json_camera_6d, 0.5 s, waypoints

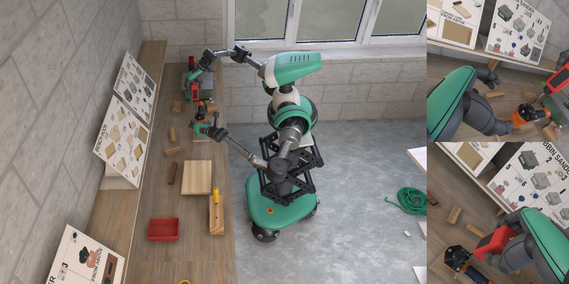R -111 -307 1945, 4 73 68, -98 17 -12, 35, tips 17 21 124, 20 72 126, 4 71 125, -13 69 121, -28 68 109. L -69 -110 1843, 0 -32 95, 100 -1 -1, 70, tips 15 -5 124, 24 -89 125, 6 -90 125, -10 -40 66, -22 -39 60. Base. Camera 2256, -3 -73 -69
{"right": {"position": [-0.111, -0.307, 1.945], "rotation": [0.203, 0.660, -0.724, -0.978, 0.167, -0.122], "gripper": 0.035, "thumb": [0.017, 0.021, 0.124], "index": [0.020, 0.072, 0.126], "middle": [0.004, 0.071, 0.125], "ring": [-0.013, 0.069, 0.121], "little": [-0.028, 0.068, 0.109]}, "left": {"position": [-0.069, -0.110, 1.843], "rotation": [-0.013, -0.948, -0.317, 1.000, -0.011, -0.007], "gripper": 0.070, "thumb": [0.015, -0.005, 0.124], "index": [0.024, -0.089, 0.125], "middle": [0.006, -0.090, 0.125], "ring": [-0.010, -0.040, 0.066], "little": [-0.022, -0.039, 0.060]}, "base": [0.000, 0.000, 0.000]}

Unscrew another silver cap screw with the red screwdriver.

{"right": {"position": [-0.111, -0.299, 1.954], "rotation": [0.203, 0.660, -0.723, -0.978, 0.172, -0.117], "gripper": 0.021, "thumb": [0.019, 0.062, 0.108], "index": [0.020, 0.048, 0.118], "middle": [0.004, 0.060, 0.121], "ring": [-0.012, 0.064, 0.120], "little": [-0.028, 0.068, 0.109]}, "left": {"position": [-0.070, -0.109, 1.843], "rotation": [-0.013, -0.948, -0.319, 1.000, -0.011, -0.008], "gripper": 0.070, "thumb": [0.015, -0.005, 0.124], "index": [0.024, -0.090, 0.125], "middle": [0.006, -0.090, 0.125], "ring": [-0.010, -0.040, 0.066], "little": [-0.021, -0.039, 0.060]}, "base": [0.000, 0.000, 0.000]}
